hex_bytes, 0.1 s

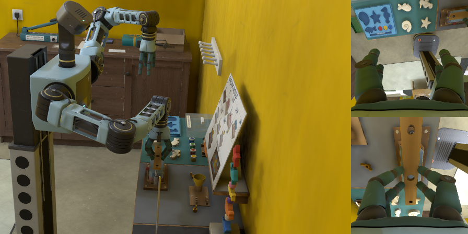R -12 903 1685, 1 100 0, -100 1 -1, 24, tips 18 -17 130, 19 23 130, -19 23 131, -19 -17 131. L -86 640 1997, 0 100 0, -12 0 -99, 112, tips 19 66 131, 19 -66 131, -19 -66 131, -19 66 131. Base. Camera 1011, 3 40 92, 100 -6 0

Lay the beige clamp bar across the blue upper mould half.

800800800800800800EB8800800800800800800800800800800800800800800800800800800000800800800800800800800800800800800800800800800
